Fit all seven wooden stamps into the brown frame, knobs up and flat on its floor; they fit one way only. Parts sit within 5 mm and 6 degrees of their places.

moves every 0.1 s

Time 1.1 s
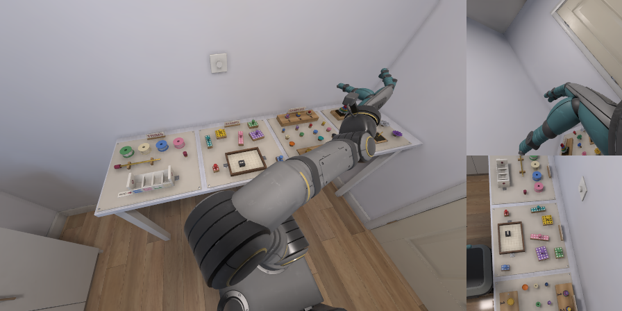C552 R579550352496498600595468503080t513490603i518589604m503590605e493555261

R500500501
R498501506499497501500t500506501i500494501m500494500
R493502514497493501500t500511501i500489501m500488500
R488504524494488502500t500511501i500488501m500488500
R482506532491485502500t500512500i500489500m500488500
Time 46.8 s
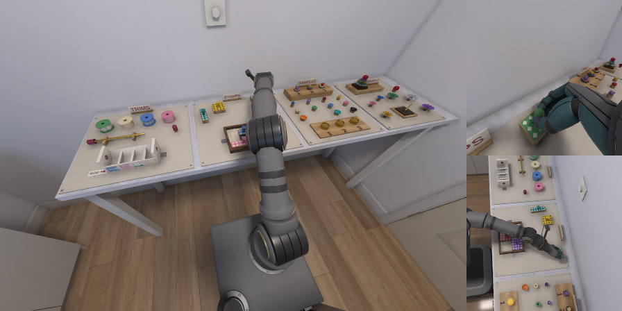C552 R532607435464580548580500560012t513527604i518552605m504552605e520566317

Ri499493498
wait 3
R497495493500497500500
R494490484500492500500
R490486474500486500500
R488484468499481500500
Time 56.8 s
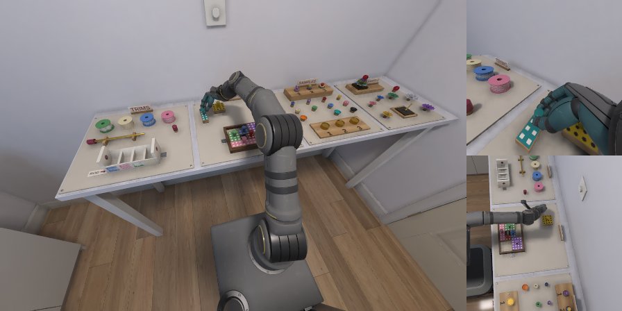C552 R468607401447581476458500591011t513527604i518551605m503550605e526562314

R507481494500513500500
R510481492500518500500
R514483490500521500500
R516486488500523499500
R518489487499523499500
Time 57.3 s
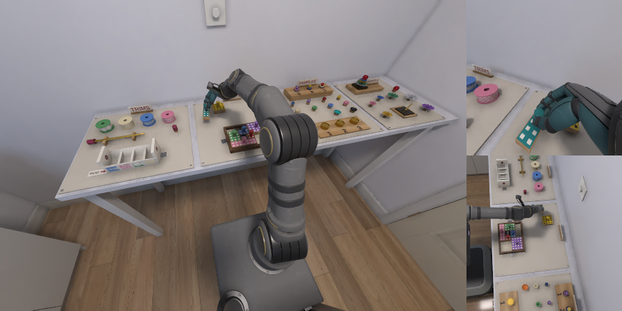C552 R473600397442581492486500599011t512527604i519551606m503550605e526553302

R518491486499523499500
R519493486500523500500
R519494486500523500500
R519495486500523499500
R519496486500523499500
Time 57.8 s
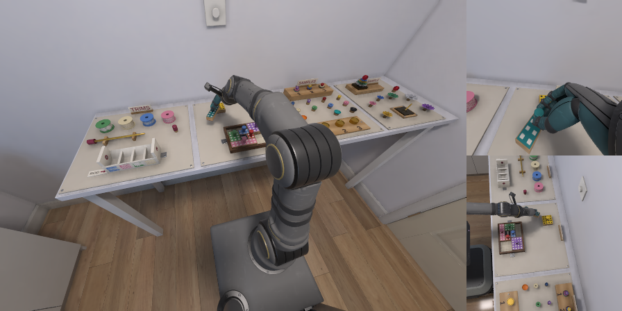C552 R481597391443582512521501598011t512527604i519551606m503550605e526547287

R518497486500523499500
R518498486500523500500
R518499487499523500500
R519500487499523500500
R519500487500523499500
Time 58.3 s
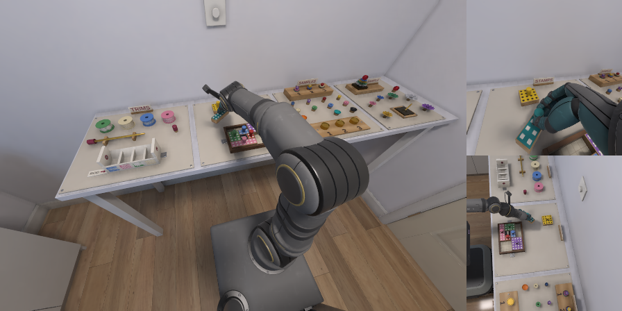C552 R489597386451582529552501585011t512527604i519551605m503550605e528545277

R519500487500523499500t503511496
R518500487500523499500
R519501487500523500500
R518502487500523500500
R518503488500523500500
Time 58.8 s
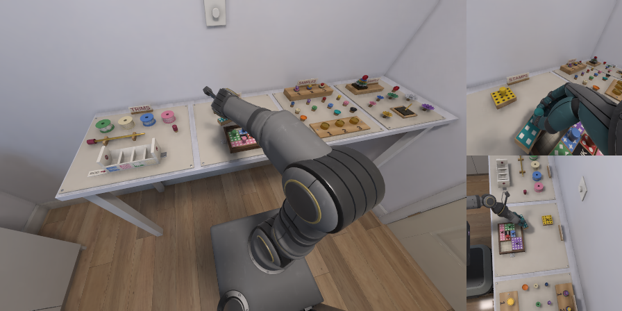C552 R497597380464582544578501562011t513527604i519551606m503550605e530545273

R517503489500523499500
R516504489500521499500
R515505490500516499500
R513507491500511500500
R509505494
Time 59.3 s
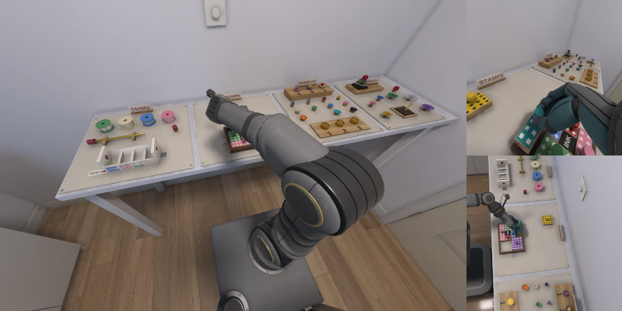C552 R504599376477582552591500541011t513527604i519551606m503550605e530545272

hold
hold
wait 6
R500501501499501500500
R499502501499503500500
R499503500499504500500
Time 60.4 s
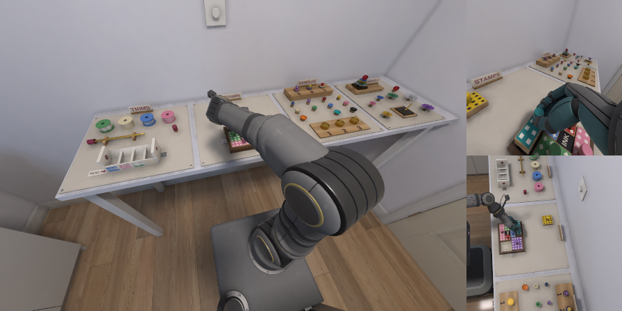C552 R505600375478582552592500539011t513527604i519551606m503550605e529545272

R500505499
R502506499
R503506499
R503506499
R503506499
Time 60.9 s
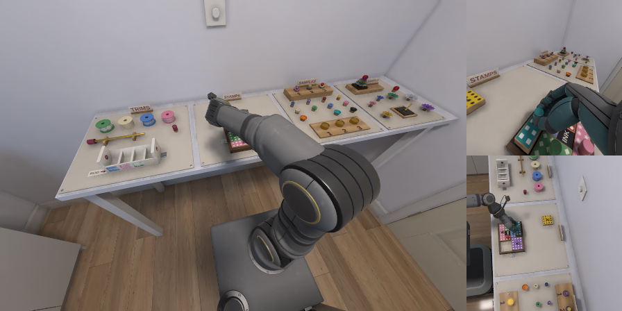C552 R505602375479583552593500536011t513527604i519551606m503550605e529545273

R502507500
R501507500
R500507501
R499506501t501511497i498491497
R500506501
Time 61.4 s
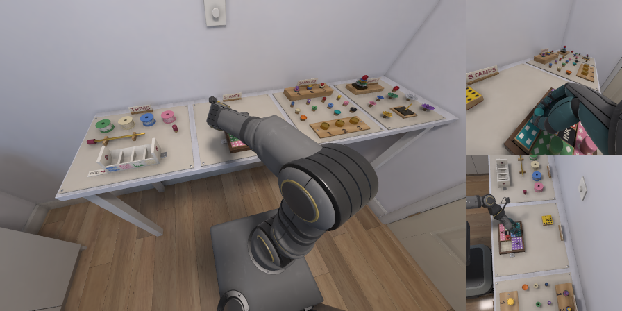C552 R505605375479583552593500536011t513527604i518551606m503550605e529545274

hold
R501502500
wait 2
R500501500t501506499i500495499m500499500
Rt500501500i500499500m500499500
Rt500499500i500501500m500501500
R500501501t500498500i500501500m500502500
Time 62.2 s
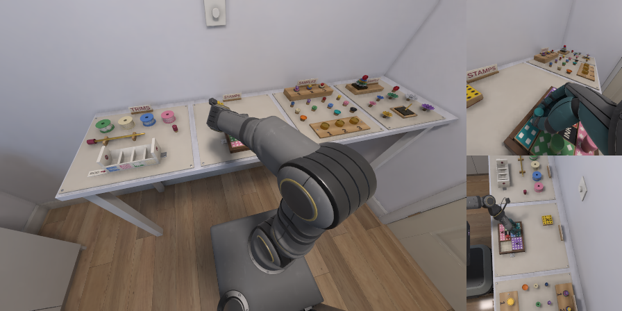C552 R505607374479583552593500536014t513525605i517553606m503550605e529545274

Rt500498500i500502500m500503500
R500499502t500497500i500502500m500503500
R499496505t500493500i500507499m500508500
R496494510500498500500t500495500
R492492520500494500500m500506500
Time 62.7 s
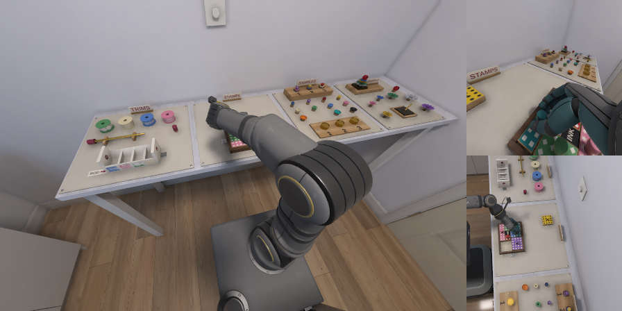C552 R505606376479583552593500537025t513520605i517559605m503557605e528545275

R487492530501489500500i500502500
R483491540501485501500
R480492545502482501500
R479492548502481501500
R479492548502481501500
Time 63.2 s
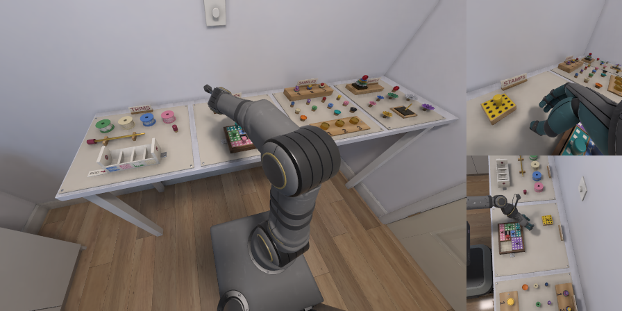C552 R496602394467582547581500558029t513519605i517561605m503560605e524547284

R480493547502481501500
R481494544502483502500
R484495537502487501500
R488496528501491501500
R493497517
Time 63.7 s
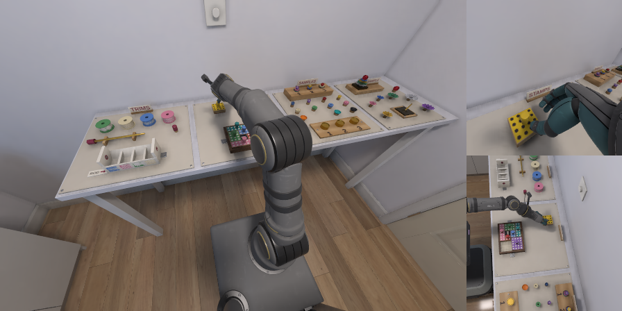C552 R489600410457581540568500574029t513519605i517561605m503560605e521552297

R497499508
hold
hold
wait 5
R496505504
R491510507
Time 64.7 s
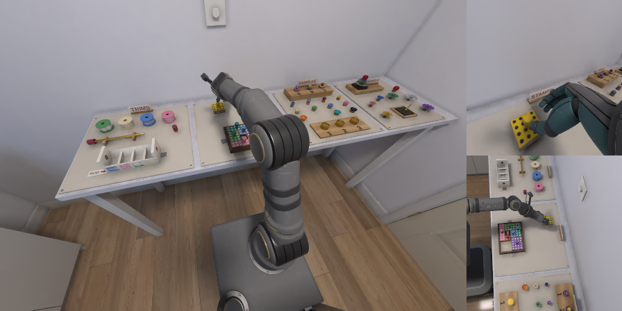C552 R488600412456581540567500574029t513519605i517561605m503560605e521553300

R488516510
R489517509t500503500i500498500m500497500
R493515506t500509500i500492500m500492500
R497511503t500511500i500489500m500488500
R499507501t500502500i500497500m500499500
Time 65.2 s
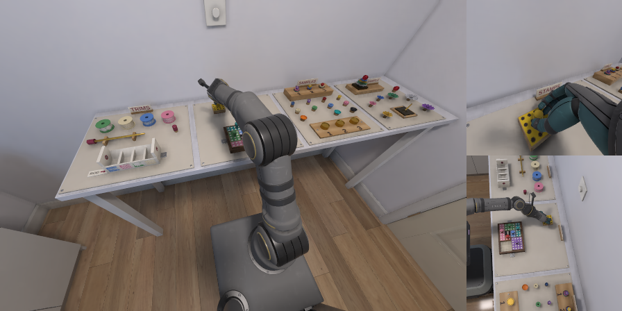C552 R484607415456581540567500574016t513525605i517554605m503554605e518556304

Rt500506498i500497499m500498499
R500503500t501510497i500495498m500499499
R501501500t501511497i500494498m500496499
Rt500506499i500496499m500498500
hold
Rm501499499
R501499499t500506498i500495499
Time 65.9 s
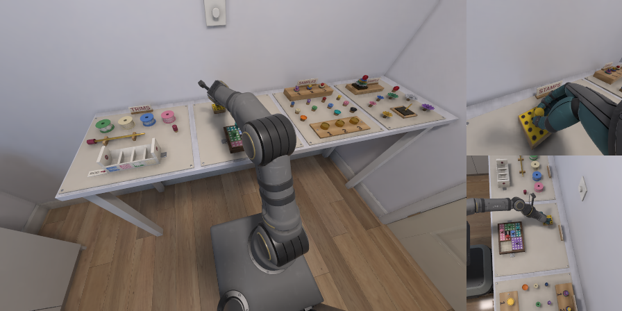C552 R484608415456581540567500574012t513528604i518554605m503552605e518556304

R506490494t500507498i500494499m500497499
R513480487
R525474474t501508498i499494498
R536474462i499494498
R543477454500501500500t501509497i499493498
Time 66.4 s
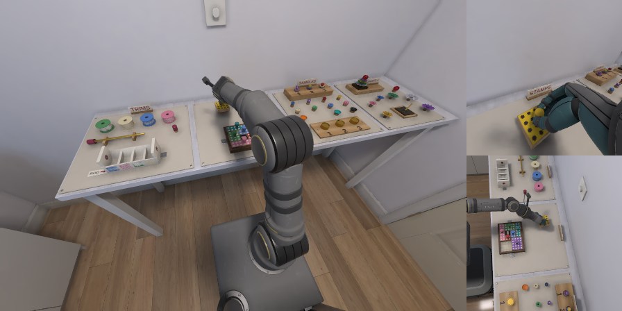C552 R491600407456580540567500574012t512528604i518553605m503551605e522550295

R545479451t501510497
R546482450499501499500
R546483450499501499500
R546485450m501497499
R547486450499501500500
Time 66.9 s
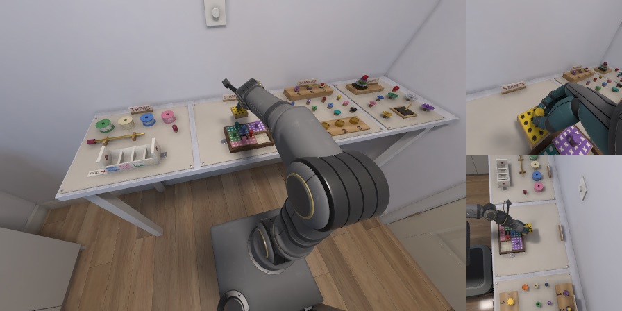C552 R510592385457581541568499573011t512528604i518553605m503551605e531545270

R547489449499501500500
R546494450
R542506455499501499500e519514452
R535519463
R522528476
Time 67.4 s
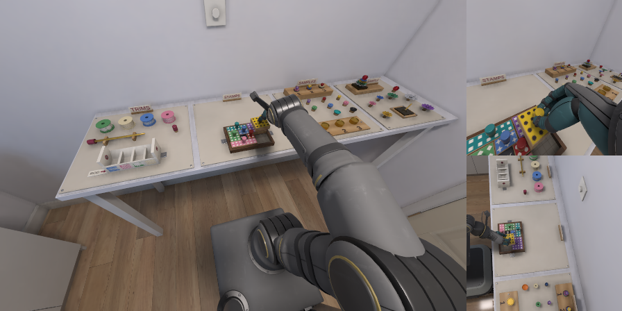C552 R529592364458581541569499572011t513528604i518553605m504551605e539549247

R511529488499501500500
R504520497
hold
hold
hold
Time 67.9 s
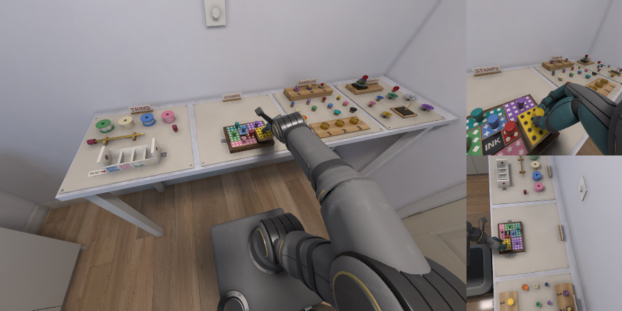C552 R532600361458581541570500572011t513528604i518553605m504551605e539550245

R500500501
hold
Rt502510497i500492497
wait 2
R500500501499501499500
R500500501497503497500
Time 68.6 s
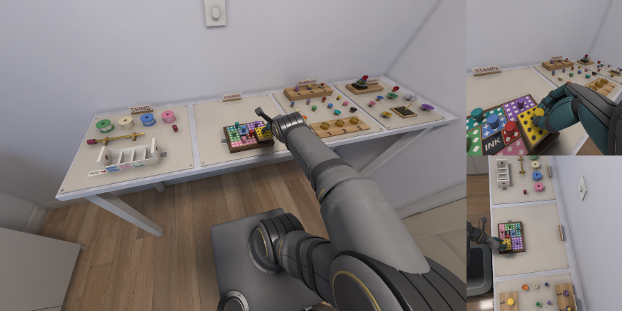C552 R532600361459581541570500571011t513528604i518553605m504551605e538550245

R499502502497504496500
R498503502
R498505502
R498506502
R498506502
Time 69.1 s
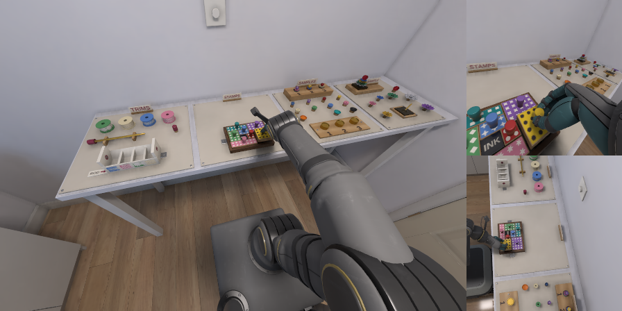C552 R531601362463584540573499569011t513528604i518553605m504551605e536549246

R498506502
R498507502
R499507501
R500507501
R501507500
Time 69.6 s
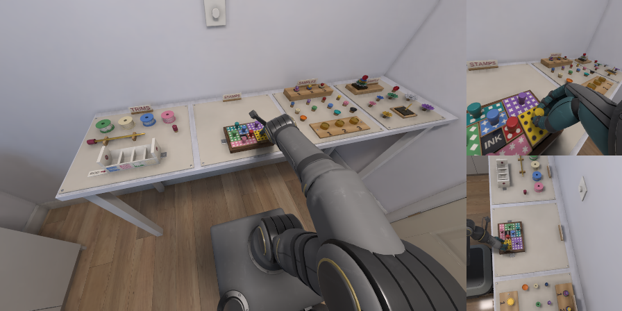C552 R531605362463584540572499569011t513528604i518553605m504551605e535549247

R501506500
R501504501
hold
R500501501
hold
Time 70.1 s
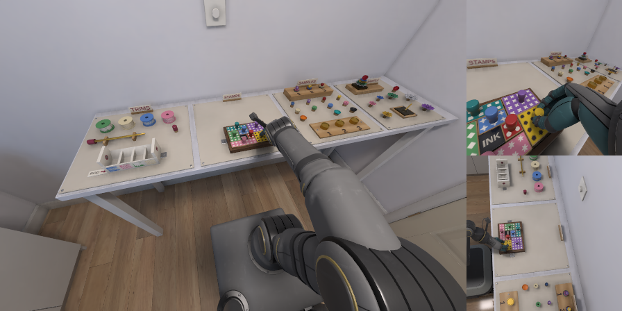C552 R531606362463584540572499569011t513528604i518553605m504551605e534549248

hold
hold
hold
Re490500500
Re484500500
Re480500500
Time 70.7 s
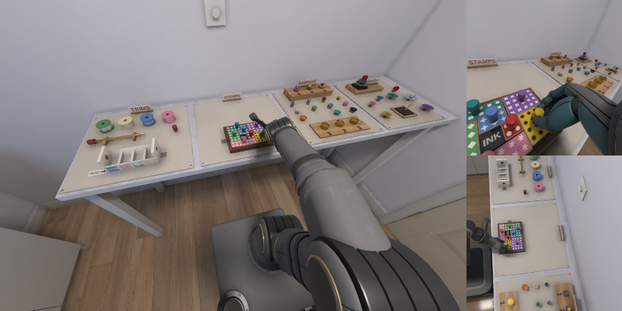C552 R531606362463584540572499569011t513528604i518553605m504551605e532548248

Rt502508498i499494499e481501500
Rt501503499i500497499m500499499
R500501501t500499500i500501500m500501500
hold
Rt500498500i500502500m500502500
Rt500498500i500502500m500503500
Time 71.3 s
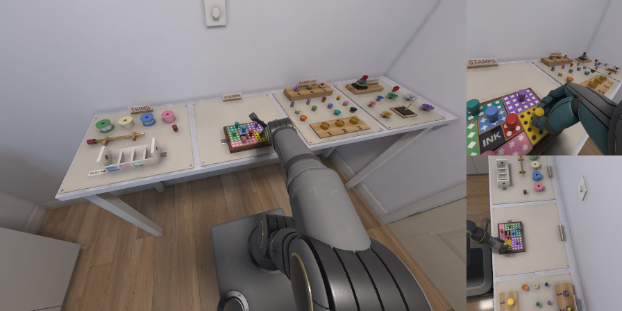C552 R531606362463584540572499569015t513526604i518555605m504553605e527549248

R501499500t500495500i500505500m500506500
R501494499t500493500i500506500m500507500
R501487498i500503500
R500476491
R500467484
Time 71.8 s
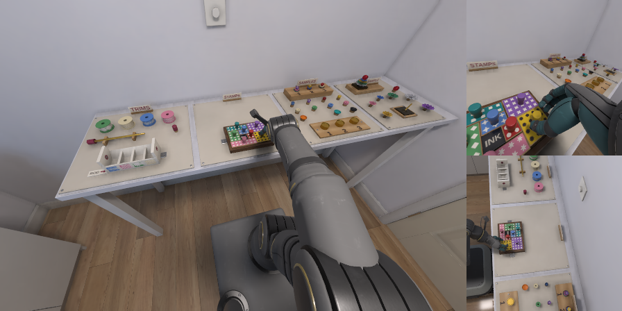C552 R531601360463584540573499569028t513519604i518560605m504560605e527549246

R500470484t500494500i499506500m500506500
R500482490t499488500i499512500m500511500
Rt500485500i500515500m500515500
Ri500511500
Rm500506500
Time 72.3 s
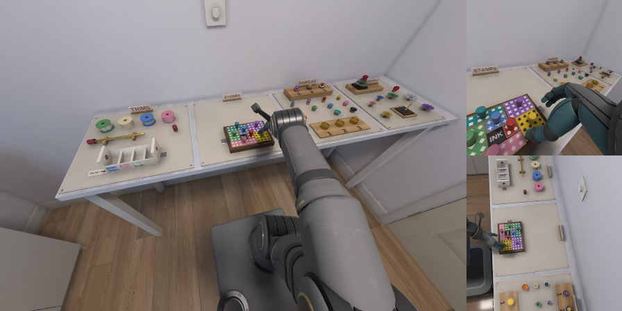C552 R531595356463584540572499569057t513505605i518575605m504575605e528552240

Rt500497500
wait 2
R501497501e498496501
R501490501e498489501
R500480501e498481501
R500472501e500476500
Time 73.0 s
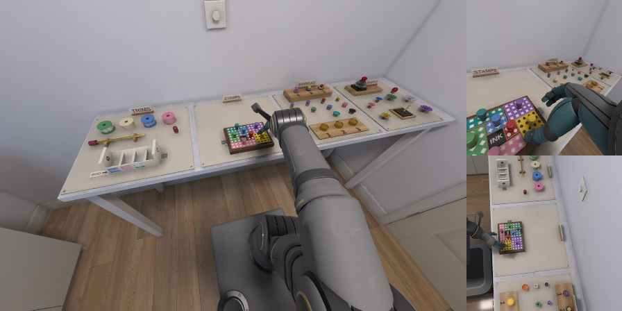C552 R529589355463584540573499569060t513503605i518575605m504575605e525546238

R500468501e500474500
R501470501e500474500
R500473501e500474500
R500475501e500474500
R500478501e500474501
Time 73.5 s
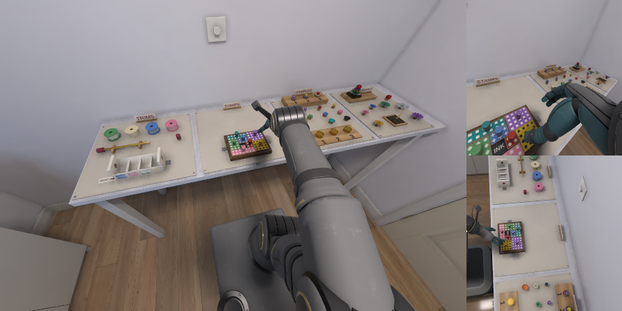C552 R528593359463584540572499569060t513503605i518575605m504575605e526552242

R501484501e500477501
hold
hold
hold
R500500501
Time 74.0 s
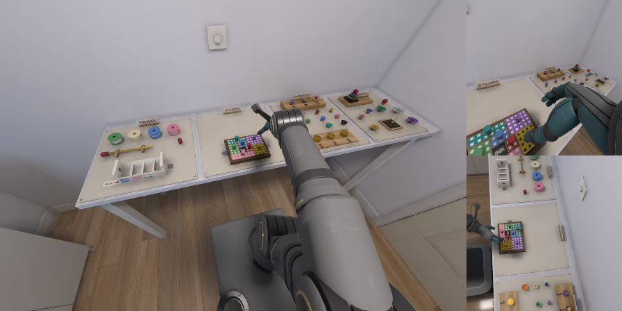C552 R530597356463584540572499569060t513503605i518575605m504575605e527554240

hold
hold
hold
hold
hold
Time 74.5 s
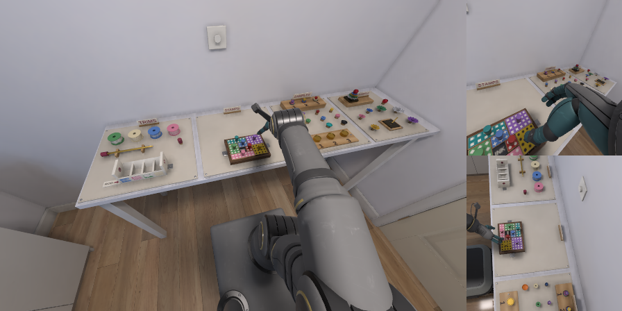C552 R530597356463584540572499569060t513503605i518575605m504575605e527554240

done
